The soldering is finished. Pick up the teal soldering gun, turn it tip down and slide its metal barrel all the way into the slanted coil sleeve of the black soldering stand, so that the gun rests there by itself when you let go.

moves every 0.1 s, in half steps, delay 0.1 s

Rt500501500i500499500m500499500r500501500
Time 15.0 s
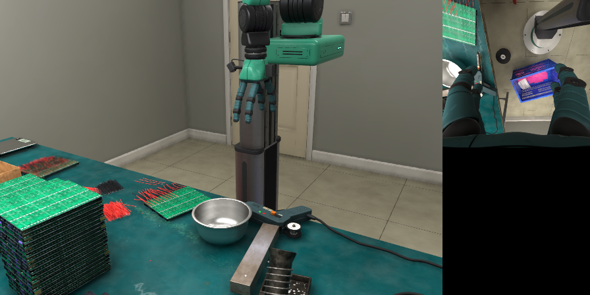C520 R525564505500600500555500584126t518426647i518574647m482574647r482426647e530426513

R500498493499510502500t500512500i500488500m500488500r500512500
R499496483496528502500
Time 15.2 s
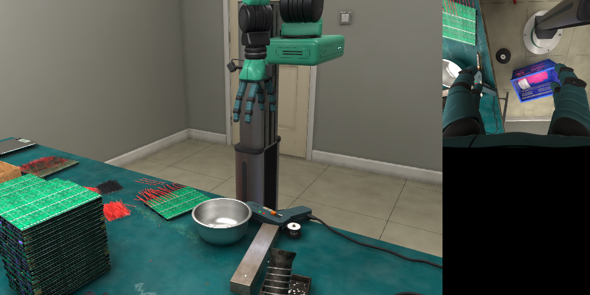C520 R525564505500600500556500583126t518427647i518573647m482573647r482427647e530426513

R502492472495546504500t500511499i500489499m500489499r500511499
R501490462495560504500t500507499i500490499m500490499r500510499
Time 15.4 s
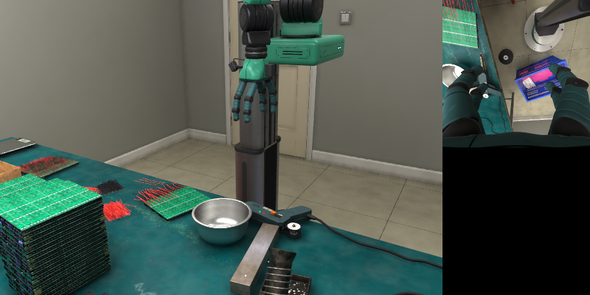C520 R525563502498600498569502572107t518438647i518562647m482562647r482438647e531426513

R500488457492570504500t500506500i500489500m500489500r500511500
R501486455492572504500t500505500i500488500m500488500r500512500
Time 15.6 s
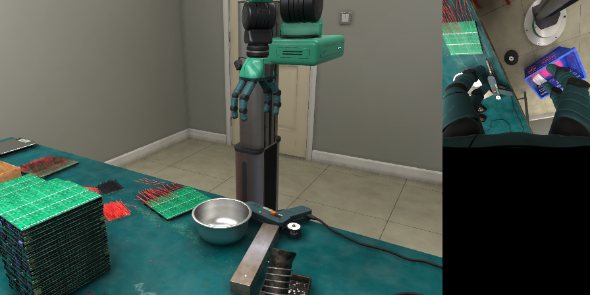C520 R525562497496600496585505552097t518442646i518556646m482556646r482444646e534425512

R501486455492574504500t500506500i500489500m500489500r500511500
R502488453491576506500t500507500i500495500m500495500r500505500
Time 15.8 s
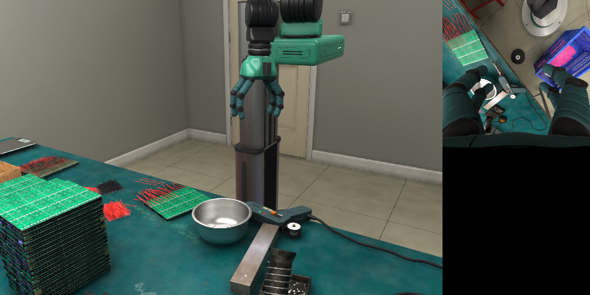C520 R525560492494600495596507527087t518445647i518549647m482549647r482451647e536424511

R501488451490580508500t500508500i500496500m500496500r500504500
R501486451488582507500t500501500i500497500m500497500r500503500
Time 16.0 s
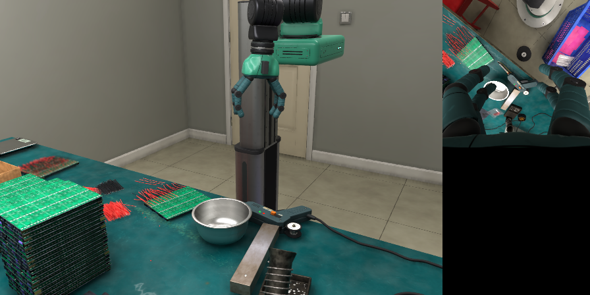C520 R525559487490599494599510500080t518450647i518547647m482547647r482454647e540424510

R501486451488584507500t500505500i500485499m500485499r500515499
R502486453488584507500t500503500i500499500m500499500r500501500
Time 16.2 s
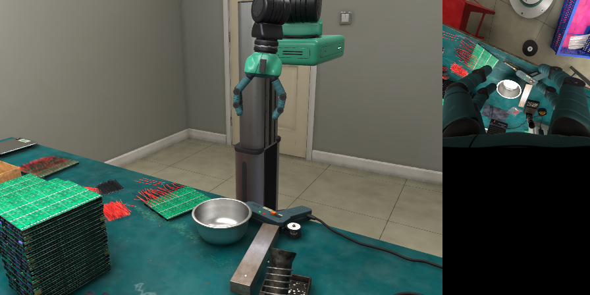C520 R525558483487599494597511477078t518451647i518545647m482545647r482455647e541424509

R504488454487584506500t500508500i500493500m500493500r500507500
R503490456486582507500t500502500i500507500m500507500r500493500
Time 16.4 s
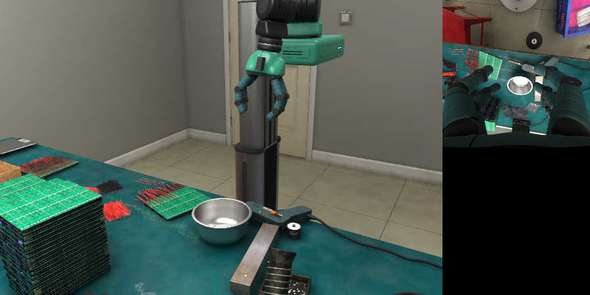C520 R525556477482598494580512441069t518455647i518540646m482540646r482460646e545425507

R503492459486580507500i500505500m500505500r500495500
R504492457485580509500
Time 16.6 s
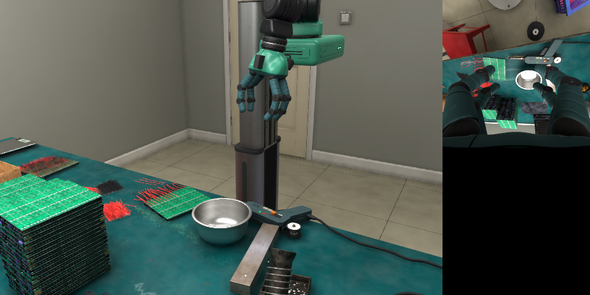C520 R525556474478598495565511425068t518456647i518541646m482541646r482459646e547425507

R505492460485580509500t500499500
R507494464485580509500
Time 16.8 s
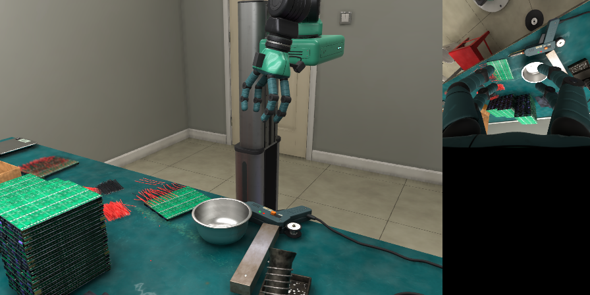C520 R526555468473596498534507406073t518456647i518544646m482544646r482456646e551427504

R507494464482582510500
R506494466481580511500
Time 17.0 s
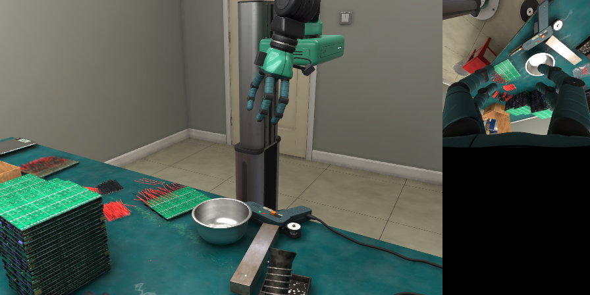C520 R526554465469595500504502400073t518455647i518545646m482545646r482455646e553429502

R508496467481578511500
R507498471483572511500
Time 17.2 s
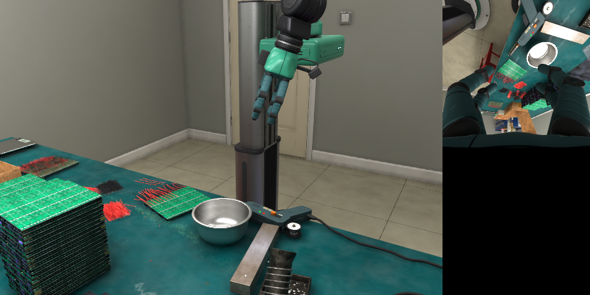C520 R527553461466594503476494403073t518455647i518545646m482545646r482455646e555431500

R508498474483566511500
R505498477485558509500
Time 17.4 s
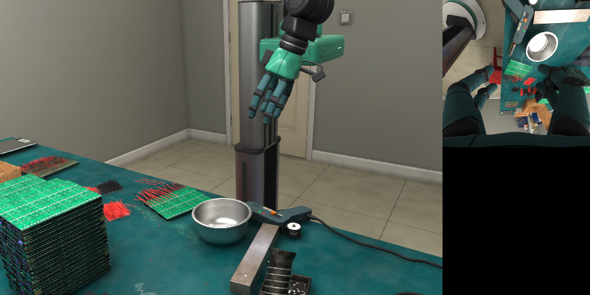C520 R527553459464593506458489410073t518455647i518545646m482545646r482455646e556432498

R505498482487550508500
R503500485488540507500
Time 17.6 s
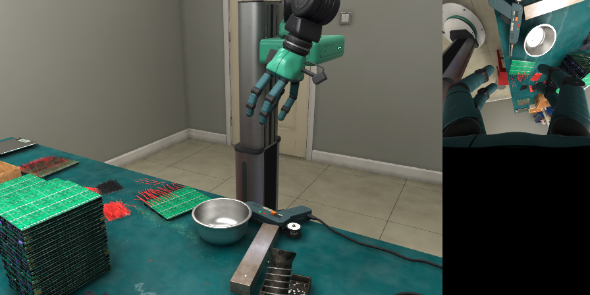C520 R528553457462592509438482424073t518455647i518545646m482545646r482455646e558435496

R503500488491530506500
R502500494496516502500
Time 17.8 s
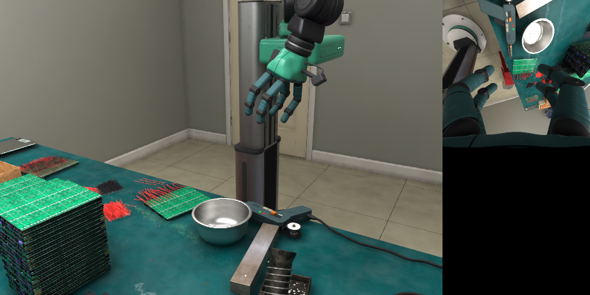C520 R528553455461592510430478432073t518455647i518545646m482545646r482455646e558436495

hold
hold
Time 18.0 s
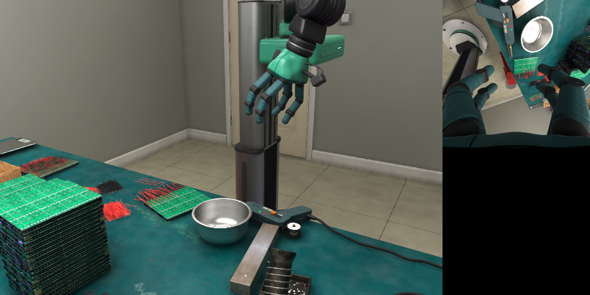C520 R528553455462592511428478434073t518455647i518545646m482545646r482455646e558436495

hold
R500504500
R500514500e502514501
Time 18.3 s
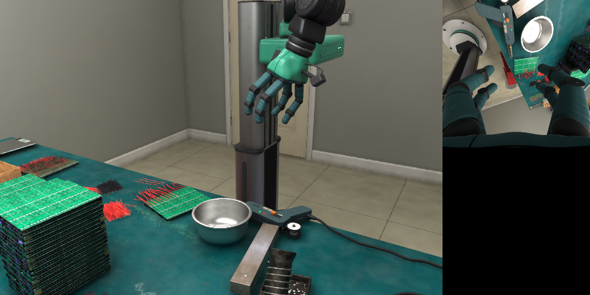C520 R528553455462592511428478434073t518455647i518545646m482545646r482455646e558436495

R500528500e502528501
R500538500e502538501
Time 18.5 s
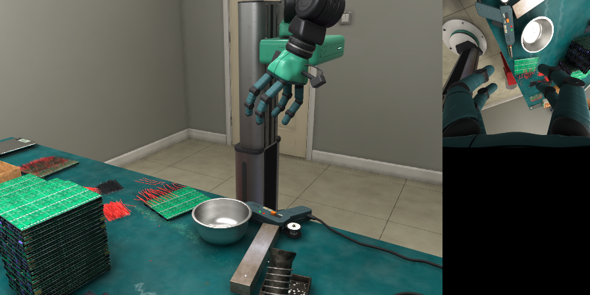C520 R528555455462592511428478434073t518455647i518545646m482545646r482455646e558439495

R500548500e501544498
R500552500e501548496
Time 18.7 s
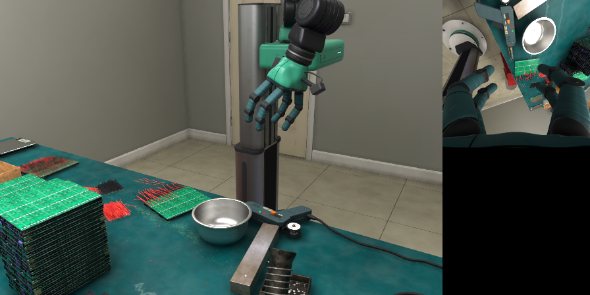C520 R528560455462592511428478434073t518455647i518545646m482545646r482455646e558444494

R500546500e501544498
R500540500e500540500
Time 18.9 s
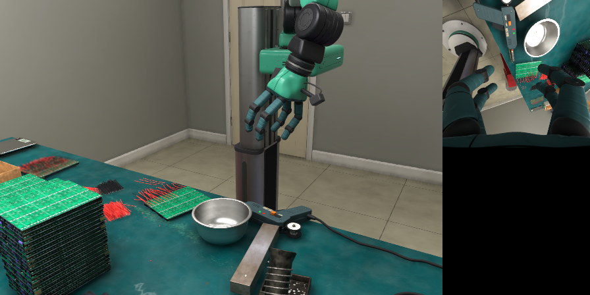C520 R528565455462592511428478434073t518455647i518545646m482545646r482455646e558449494

R500542500e500540500
R500540500e500538500
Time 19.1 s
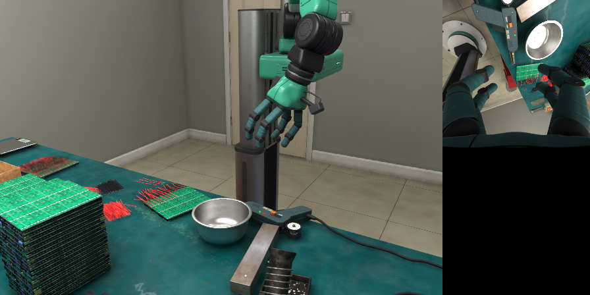C520 R528570455462592511428478434073t518455647i518545646m482545646r482455646e558453494

R500538500e502538501
R500538500e501538503
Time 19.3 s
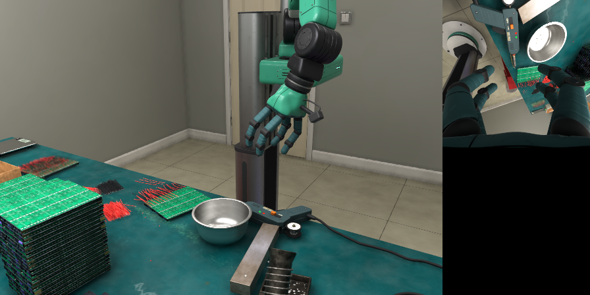C520 R528573455462592511428478434073t518455647i518545646m482545646r482455646e558456494

R500540500e501540503
R500542500e500542500
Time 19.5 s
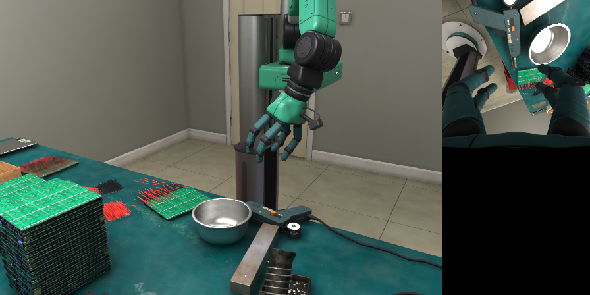C520 R528578455462592511428478434073t518455647i518545646m482545646r482455646e558462494

R500540500e500540500
R500540500e500540500
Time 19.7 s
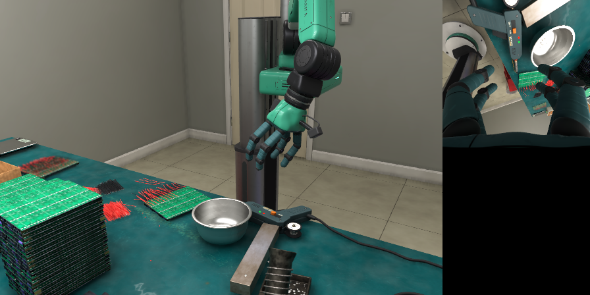C520 R528583455462592511428478434073t518455647i518545646m482545646r482455646e558466494

R500542500e500540500
R500540500e502540501
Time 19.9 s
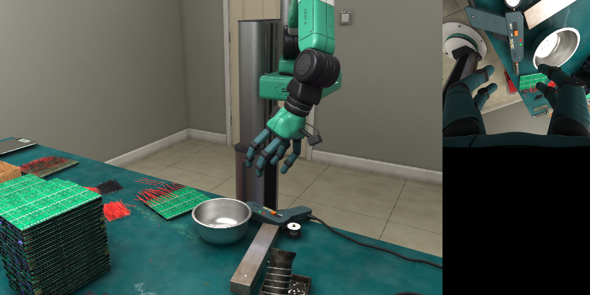C520 R528587455462592511428478434073t518455647i518545646m482545646r482455646e558471494

R500536500e501538503
R500528500e500532507
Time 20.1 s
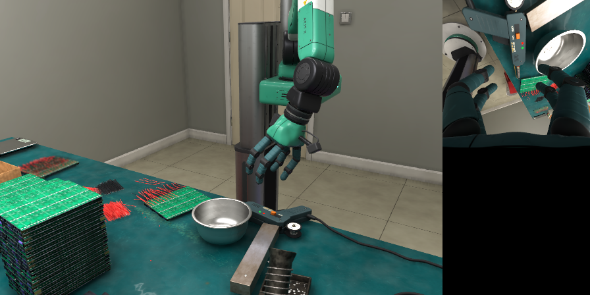C520 R528590455462592511428478434073t518455647i518545646m482545646r482455646e558473494

R500516500e501520506
hold
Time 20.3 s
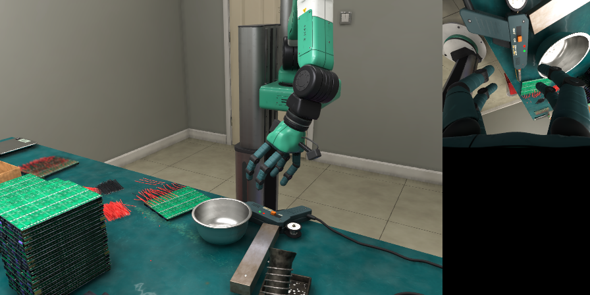C520 R528594455462592511428478434073t518455647i518545646m482545646r482455646e558477495

hold
hold
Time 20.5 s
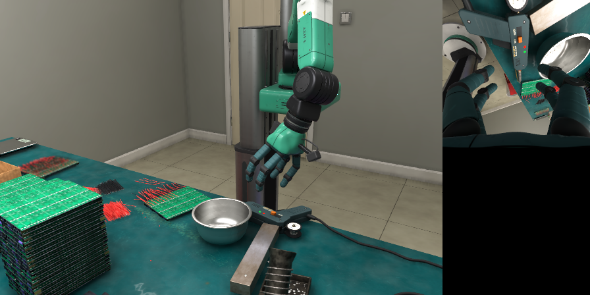C520 R528594455462592511428478434073t518455647i518545646m482545646r482455646e558477495

hold
hold
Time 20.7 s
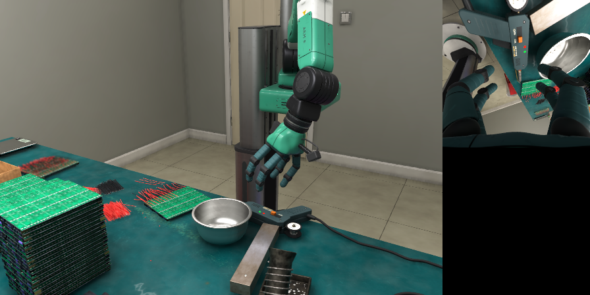C520 R528594455462592511428478434073t518455647i518545646m482545646r482455646e558477495

R494518501
R491536503
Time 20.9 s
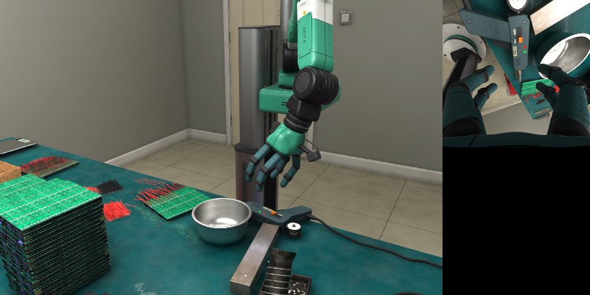C520 R528594455462592511428478434073t518455647i518545646m482545646r482455646e558477495

R488546504
R489544502
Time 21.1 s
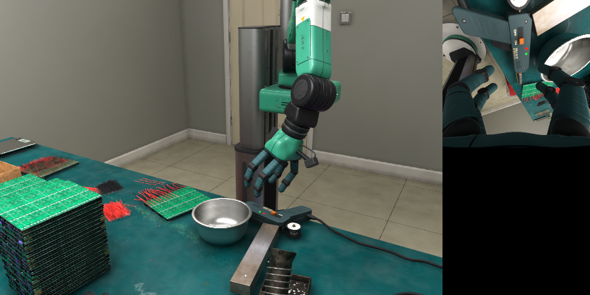C520 R527600456462592511428478434073t518455647i518545646m482545646r482455646e557481493

R489540502
R492534502
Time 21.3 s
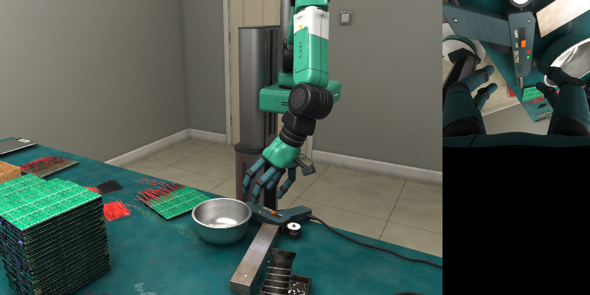C520 R526604456462592511428478434073t518455647i518545646m482545646r482455646e556484491

R494528501
R494524501
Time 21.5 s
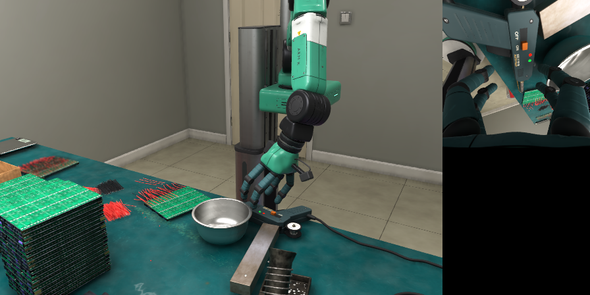C520 R525607456462592511428478434073t518455647i518545646m482545646r482455646e555486490

R494522501
R494518501t500501500i500499500m500499500r500501500
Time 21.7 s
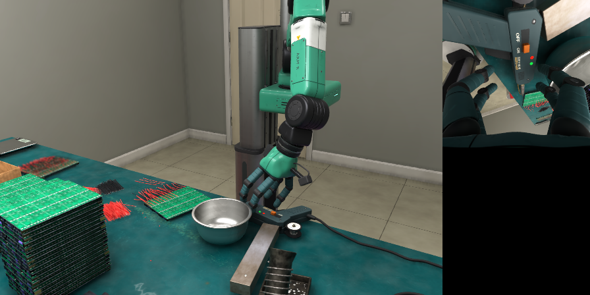C520 R524610456462592511428478434073t518455647i518545646m482545646r482455646e555488489

R497510501t500507500i500490500m500490500r500510500
R498504499499500502500t500505500i500495500m500495500r500505500
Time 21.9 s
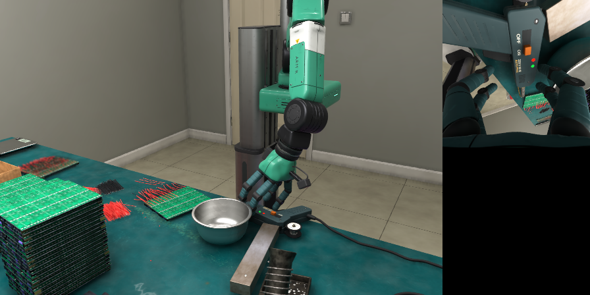C520 R524611456462592511428478434073t518456647i518544646m482544646r482456646e554489489

R497502498t500505500i500495500m500495500r500505500
R497502498t500504499i500492499m500493499r500506499
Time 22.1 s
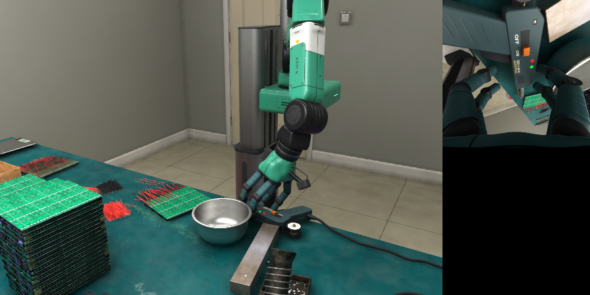C520 R524611456461591511429477434064t518460647i518540647m482539647r482461647e554489488

R496502495t500515497i500478496m500479496r500521496
R496502495t500517497i500475495m500476495r500524495
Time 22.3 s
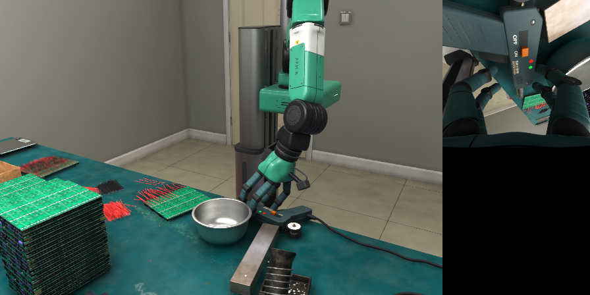C520 R523611456461591511429477434058t518463646i518537646m482536646r482464646e554490488

R497502498t500520496i500471492m500473492r500527492
R497504498t500509498i500483495m500486496r500514496
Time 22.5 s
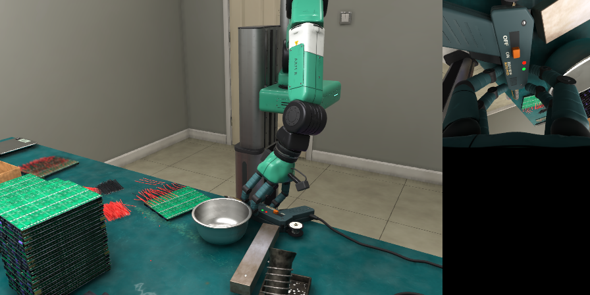C520 R523611455461591511429477434035t518474644i518525644m482523644r482477644e554490488

Rt500497502i500505502m500507503r500492503
Rt500496503i500506503m500509504r500491504
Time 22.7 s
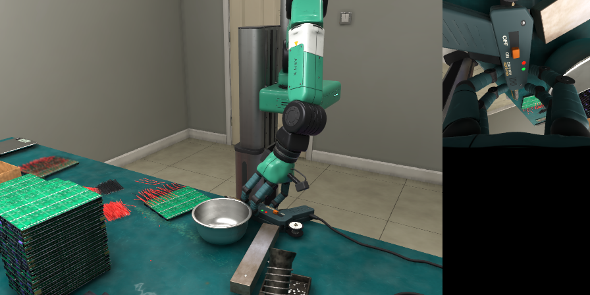C520 R523611455461591511429477434036t518473645i518525645m482523644r482477644e554490488

R497502498t500496503i500506503m500510504r500490504
Ri500503501m500499502r500502502
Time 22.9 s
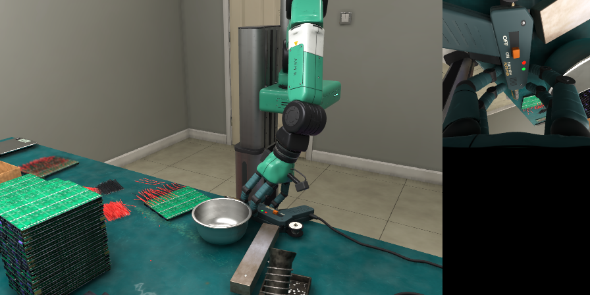C520 R522612455461591511429477434044t518470647i518530647m482530647r482470647e553491488

Rt500499500i500499500m500494500r500506500
Rt500501499m500492499r500507499
